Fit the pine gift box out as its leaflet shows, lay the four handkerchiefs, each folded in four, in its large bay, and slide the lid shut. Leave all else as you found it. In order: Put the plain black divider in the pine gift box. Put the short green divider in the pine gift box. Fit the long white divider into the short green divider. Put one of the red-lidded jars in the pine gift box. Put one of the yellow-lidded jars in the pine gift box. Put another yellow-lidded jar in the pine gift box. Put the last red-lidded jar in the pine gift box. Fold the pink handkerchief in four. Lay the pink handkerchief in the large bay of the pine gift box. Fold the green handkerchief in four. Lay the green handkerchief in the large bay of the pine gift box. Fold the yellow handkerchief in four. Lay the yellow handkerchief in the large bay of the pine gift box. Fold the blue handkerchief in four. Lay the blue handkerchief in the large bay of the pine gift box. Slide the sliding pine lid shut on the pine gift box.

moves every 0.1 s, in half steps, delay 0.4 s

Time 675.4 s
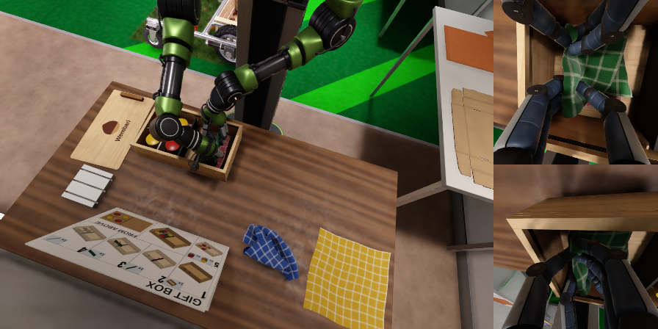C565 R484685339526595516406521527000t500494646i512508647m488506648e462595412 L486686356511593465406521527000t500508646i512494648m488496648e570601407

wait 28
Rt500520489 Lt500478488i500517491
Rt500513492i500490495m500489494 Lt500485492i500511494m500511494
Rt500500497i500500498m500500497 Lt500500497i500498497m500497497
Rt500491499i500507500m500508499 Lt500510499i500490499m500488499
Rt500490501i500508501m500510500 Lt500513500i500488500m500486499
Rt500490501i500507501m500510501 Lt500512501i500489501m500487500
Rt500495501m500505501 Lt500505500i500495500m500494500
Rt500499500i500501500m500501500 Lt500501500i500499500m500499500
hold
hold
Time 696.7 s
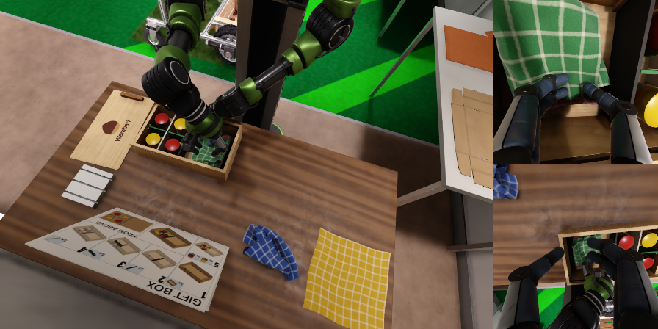C565 R481645324497600492404500529034t500474645i512525647m488525647e466598420 L474695362480595478406487531020t500519645i512482647m488482646e568601406

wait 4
L501498501
L501496501
L501490501
L501484501
L501480501
L501476501
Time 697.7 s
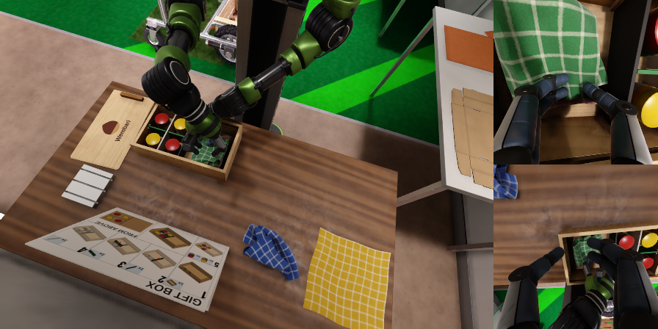C565 R481645324497600492404500529034t500474645i512525647m488525647e466598420 L473695363480595478406487532020t500519645i512482647m488482646e567601406

L503474500
L504474499t500504500i500496500m500495500
L506470497499500499500t500507500i500493500m500493500
L507462496496502496500
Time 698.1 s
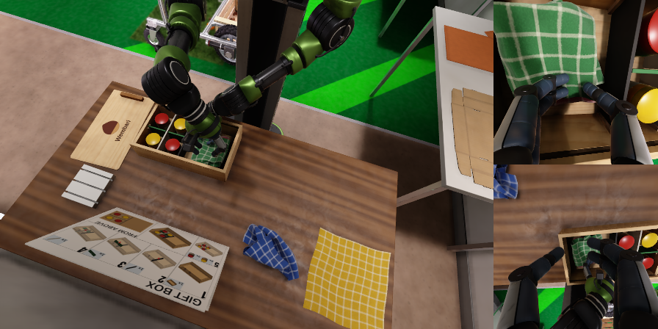C565 R481645324497600492404500529034t500474645i512525647m488525647e466598420 L474692363480595478406487532020t500519645i512482647m488482646e568601406

L510456493496502493500
L513450493496502490500
L514448492497502489500
L516446490497502489500
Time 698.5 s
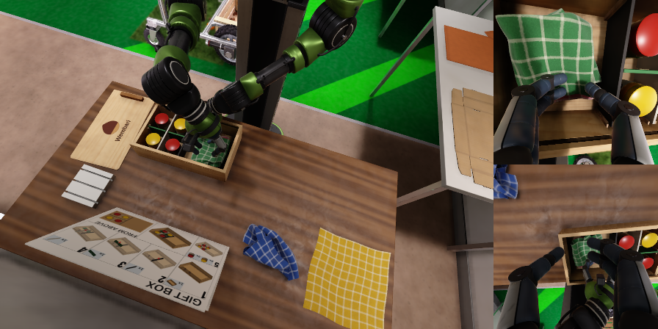C565 R481645324497600492404500529034t500474645i512525647m488525647e466598420 L474688362480595478406488532029t500524645i512478647m488477646e570601407

L517448489495502489500
L520448486495502489500
L530450480495506491500
L543450473494510494500
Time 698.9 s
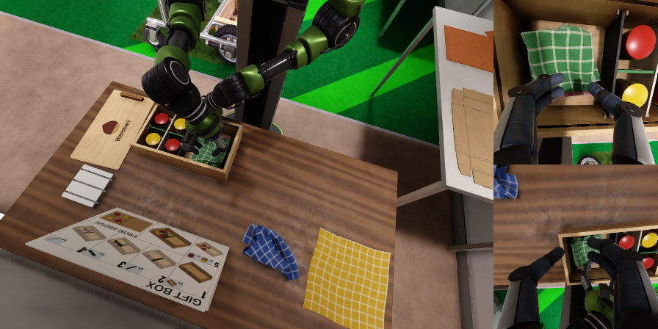C565 R481645324497600492404500529034t500474645i512525647m488525647e466598420 L476680361485596476406493533034t500526645i512475647m488475646e573601409

L555454467494516497500
L559456463494518500500
L562460460494518500500
L562460460494518500500
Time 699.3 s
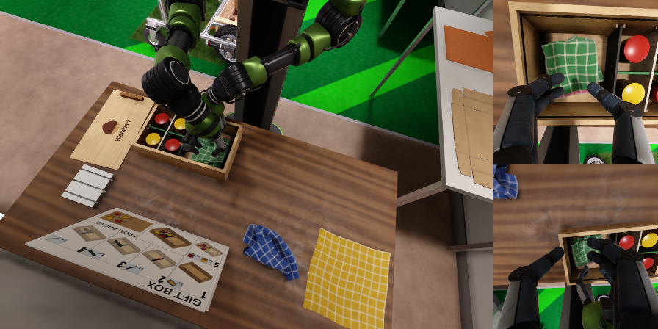C565 R481645324497600492404500529034t500474645i512525647m488525647e466598420 L480671358489596474407499535034t500526645i512475647m488475646e575601410

L563460462494518500500
L562462463494518500500
L557464465494516500500
L550470469494514500500
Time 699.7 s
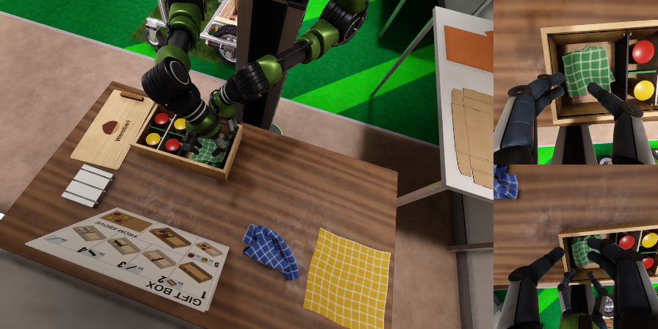C565 R481645324497600492404500529034t500474645i512525647m488525647e466598420 L490664351487595472411501545034t500526645i512475647m488475646e578601414

L537476478496510498500
L526484486
L513490493499504499500
L506496497
